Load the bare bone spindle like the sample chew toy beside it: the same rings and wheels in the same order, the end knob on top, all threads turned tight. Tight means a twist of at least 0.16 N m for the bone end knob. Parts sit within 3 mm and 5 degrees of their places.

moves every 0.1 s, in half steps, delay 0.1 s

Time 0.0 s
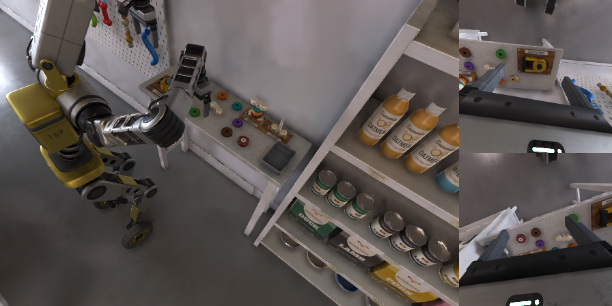C555 R484671420500600500430500571110e471619349 L429649487500600500429500571110e359607500

hold
B500500498
B500500493
B500500487
B500500480
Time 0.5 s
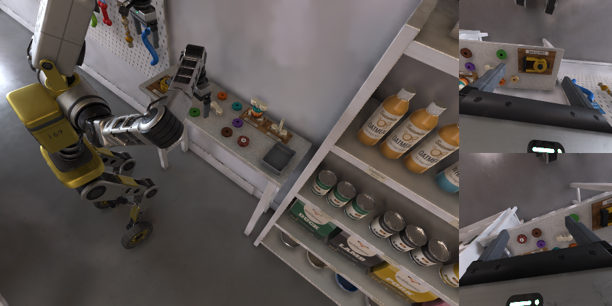C555 R484671418500600500431500572110e470619348 L430649487500600500430500572110e360607500

B500500473
R501500498 B500500467
L501500498 B500500461
B500500455
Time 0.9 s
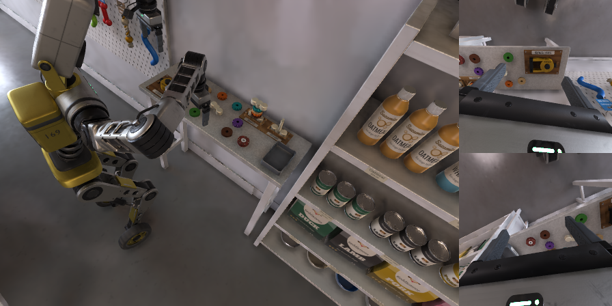C555 R485671408500600500437500578110e465619340 L437649481500600500437500578110e367607501

B500500449
B500500444
B500500439
B500500434
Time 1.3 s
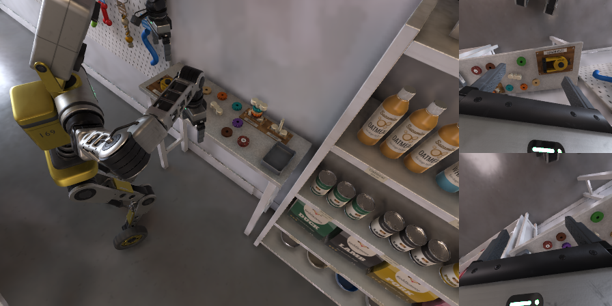C555 R483671389500600500450500587110e454619326 L448649469500600500450500587110e382607500

R498500498 L502500498 B500500430
B500500427
B500500425
B500500422
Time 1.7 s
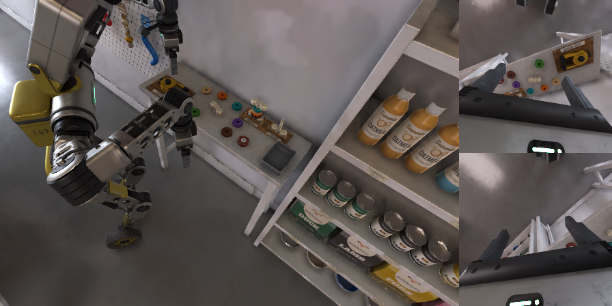C555 R477671364500600500471500596110e435620310 L460649450500600500470500595110e401607494

B500500419
B500500418
B500500417
B500500416
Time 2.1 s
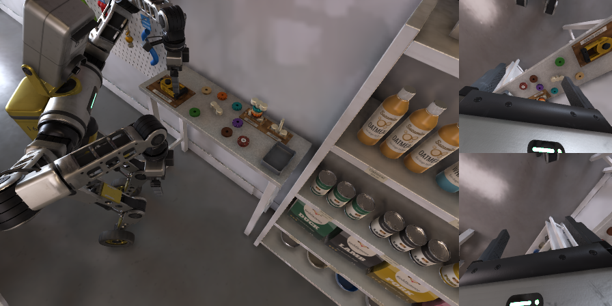C555 R463671339500600500495500600110e409620296 L467649426500600500495500600110e422607484

B500500416
B500500418
B500500419
B500500420
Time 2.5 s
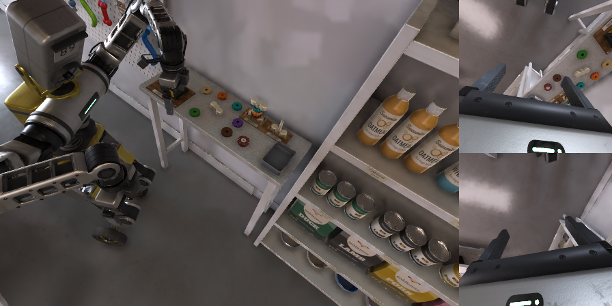C555 R442671317500600500521500598110e379620290 L469649400500600500520500598110e439607468

B500500422
B500500426
B500500429
B500500432
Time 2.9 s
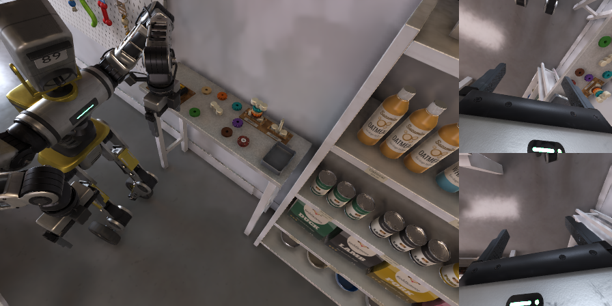C555 R419671302500600500543500590110e351620290 L464649376500600500543500590110e452607449

B500500436
B500500441
L500500503 B500500447
B500500452
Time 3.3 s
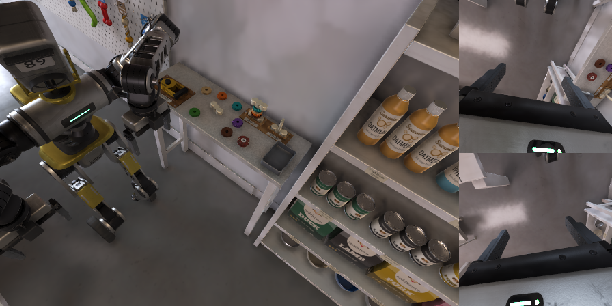C555 R398671294500600500559500580110e328620296 L457649359500600500559500581110e458607432

R503500499 B500500457
B500500463
B500500470
B500500476
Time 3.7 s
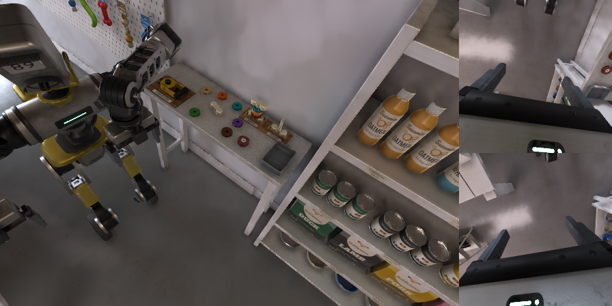C555 R384671291500600500569500572110e314619302 L450649348500600500569500573110e461607420

B500500483
R502500501 L502500501 B500500490
hold
B503500504
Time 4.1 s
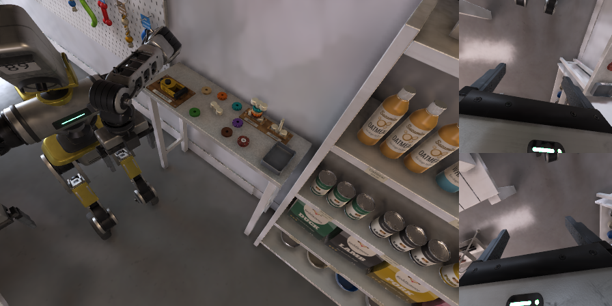C555 R379671291500600500572500569110e309619305 L447649345500600500572500569110e462607414

B508500513
B513500522
B518501531
R502500501 L502500501 B523501540
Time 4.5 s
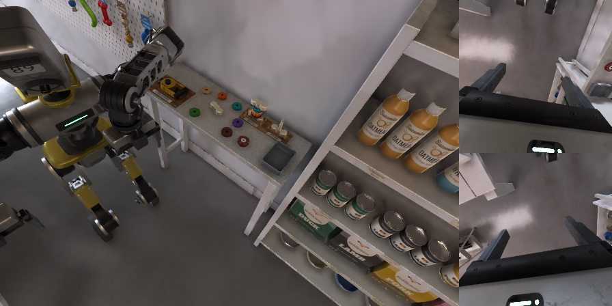C555 R388671289500600500569500573110e314619301 L453649346500600500569500573110e464607416

B528501548
R503500499 B532501555
B536502561
L502500501 B539503567
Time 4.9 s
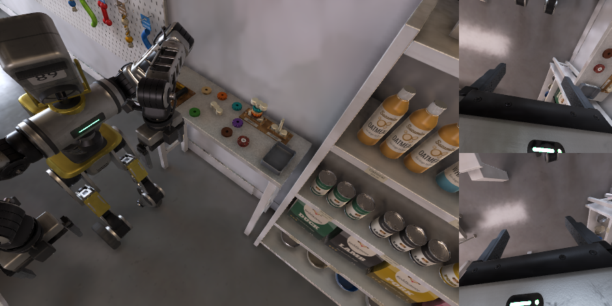C555 R415671285500600500557500582110e339619287 L471649351500600500557500582110e470607421

B542503572
R502500501 B544503575
B546503578
R501500501 B546503580
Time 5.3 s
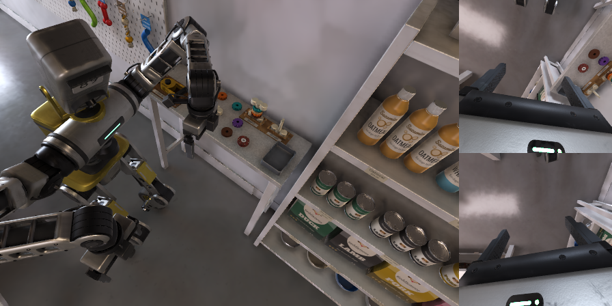C555 R456671286500600500537500593110e380619272 L496649363500600500537500593110e479607431

B546504580
L500500503 B546504580
B546503578
B544503576
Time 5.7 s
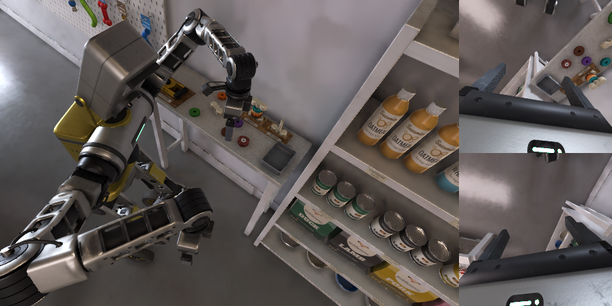C555 R499671299500600500513500599110e429619266 L518649383500600500513500599110e485607445

B542503572
B539502567
B536502561
L499500498 B532502555
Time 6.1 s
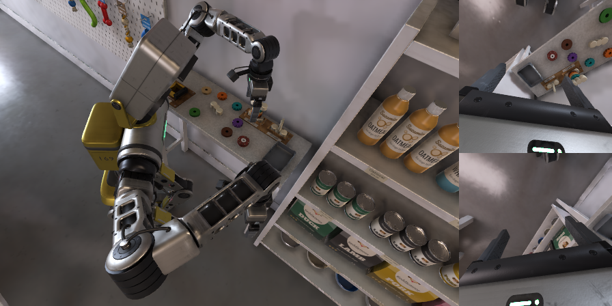C555 R533671318500600500492500600110e473619271 L534649405500600500491500600110e488607458

B528501548
B523501541
B518501532
R498500498 L498498498 B513500523
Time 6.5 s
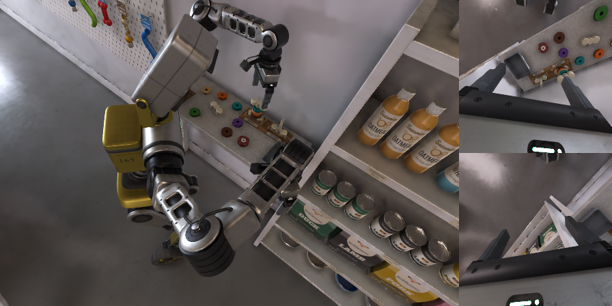C555 R553671334500600500478500597110e502619280 L542650420500600500477500597110e489607467

B508500514
R498500496 L500500496
L500500498
hold
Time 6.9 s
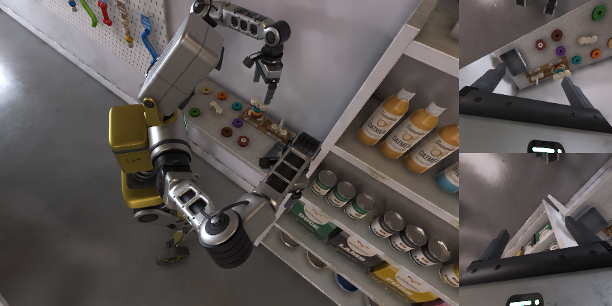C555 R557671338500600500474500597110e510619283 L543650424500600500474500597110e489607470

hold
R502500500
hold
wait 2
E509502
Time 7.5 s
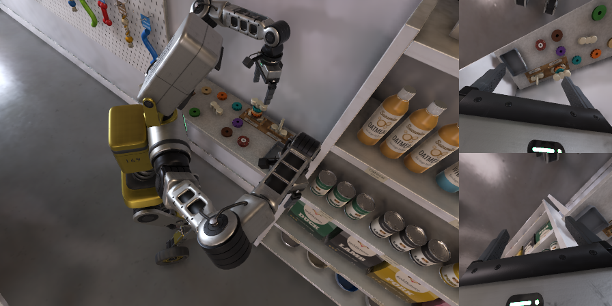C555 R557671338500600500474500597110e510619283 L543649424500600500474500597110e489607470

E532506
E564511
E597517
E623522
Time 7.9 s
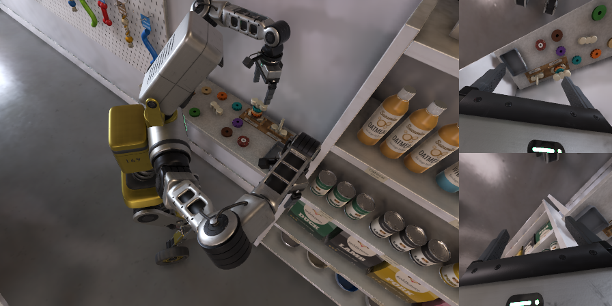C555 R557671338500600500474500597110e510619283 L543649424500600500474500597110e489607470

E638525
E640525
E628523
E603518
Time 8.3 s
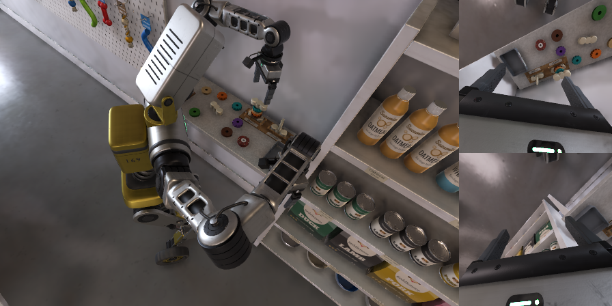C555 R557671338500600500474500597110e510619283 L543649424500600500474500597110e489607470

E568512
hold
hold
hold
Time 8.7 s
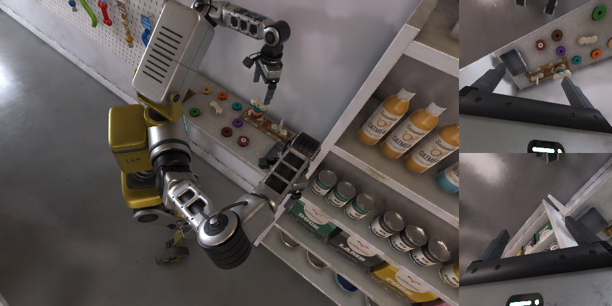C555 R557671338500600500474500597110e510619283 L543649424500600500474500597110e489607470

hold
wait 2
L498504501500500500497
L492522506
L485546513500500500493
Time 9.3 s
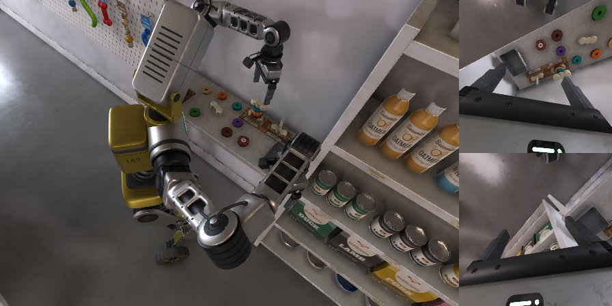C555 R557671338500600500474500597110e510619283 L543650424500600500474500597108e489607470

L474572522500498500500
L467590527500498500494e482520548
L466598528e483522546
L466600528500498500495e487524545
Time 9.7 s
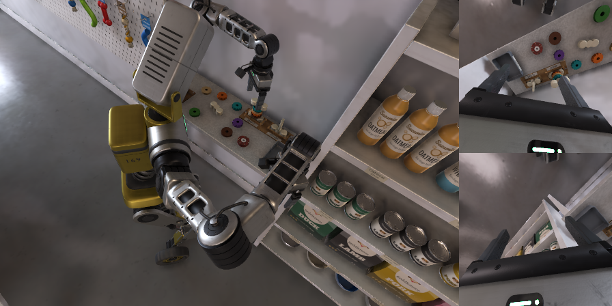C555 R557671338500600500474500597110e510619283 L538664428500600500473500596095e486611479

L464600529e490528543
L464598529500498500494e491530537
L465598526e494530533
L465598526500500500494e497532531
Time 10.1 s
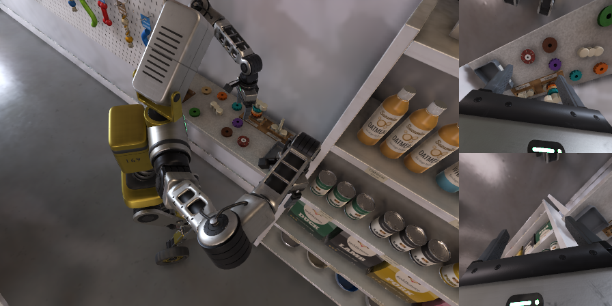C555 R557671338500600500474500597110e510619283 L530687434500600500472500596084e484617488

L464600529500498500500
L466600528500498500497e507554536
L472600523e515570536
L481598518e519574528
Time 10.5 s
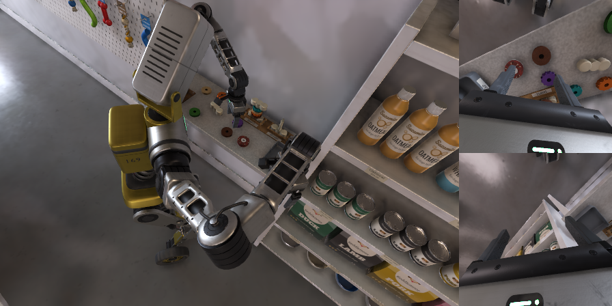C555 R557671338500600500474500597110e510619283 L522709440500600500471500596075e484626495

L490580509e520564518
L497554502e517550510
L500526500e509528503
L500508500
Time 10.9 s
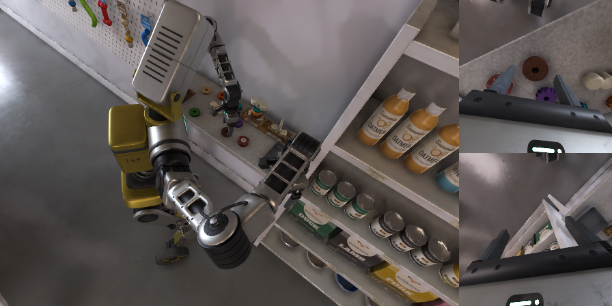C555 R557671338500600500474500597110e510619283 L519726442500600500471500596075e488640500

hold
hold
L500510500
L500520500
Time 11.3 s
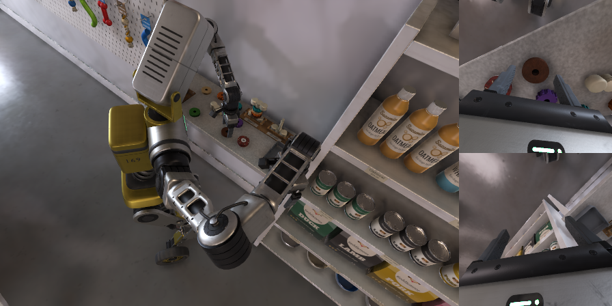C555 R557671338500600500474500597110e510619283 L519727442500600500471500596075e488641500

L500522500
L501518502
L500512500
L500506500500500500460e499512506
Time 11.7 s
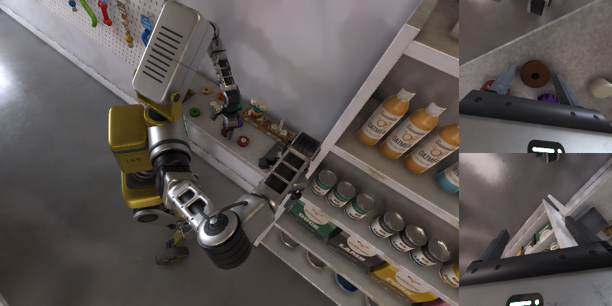C555 R557671338500600500474500597110e510619283 L519732443500600500471500596075e490643500

L500502500500500500460
L500502500500498500460
L500502500500500500490
L500502500500500500490
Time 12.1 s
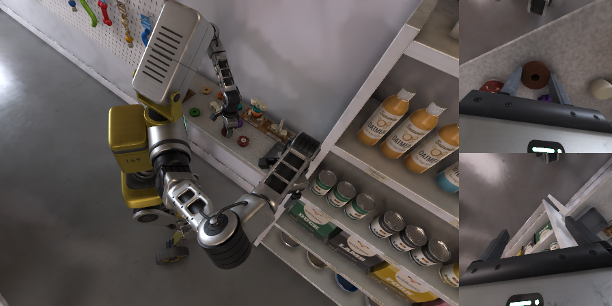C555 R557671338500600500474500597110e510619283 L519732443500600500471500596050e490645500

L500502500500500500490
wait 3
L500478500
L503450501
L517426500500494500500
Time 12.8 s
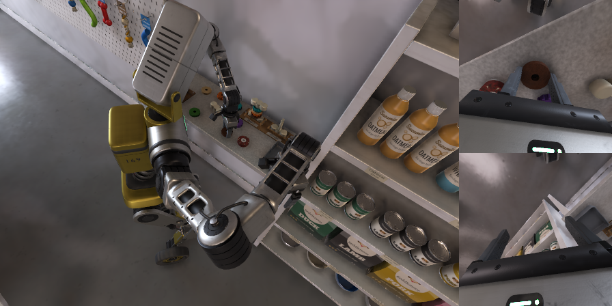C555 R557671338500600500474500597110e510619283 L519731443500600500471500596050e489644500

L536414503500488500500
L561420505500484500500
L579432507501480502500e519470475
L589440507501476502500e528474469
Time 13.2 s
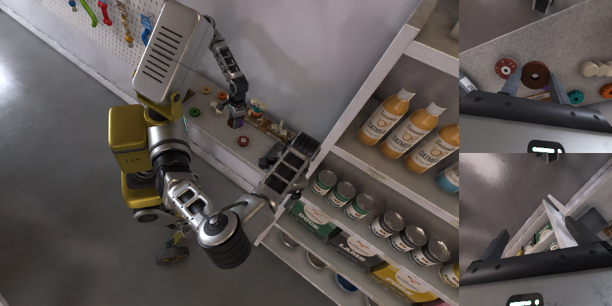C555 R557671338500600500474500597110e510619283 L527713443501600500463500593050e487638499

L592442508500474500500e530478465
L595450508499474498500
L600460509501474497500
L603472510502472499500
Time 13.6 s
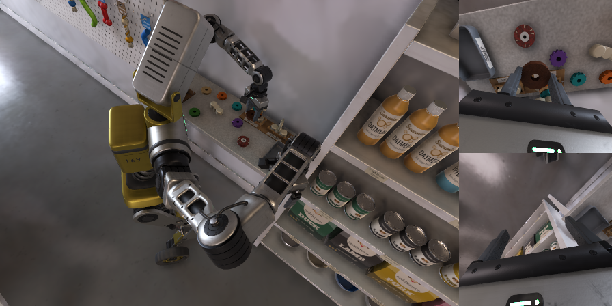C555 R557671338500600500474500597110e510619283 L547701445500600500447500584050e494633492

L606480510500470500500
L606488510500470500500e558514432
L603494510501472497500
L582496507502478496500
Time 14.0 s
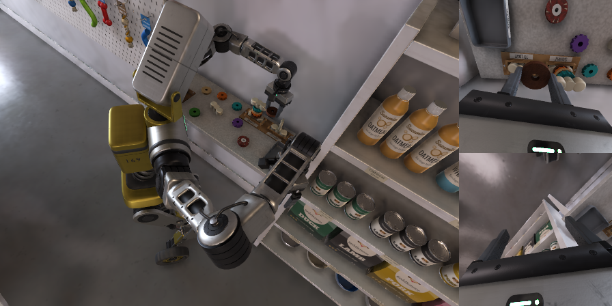C555 R557671338500600500474500597110e510619283 L570696447499600499429500571050e506635479

L557498505502484499500
L529500504
hold
hold
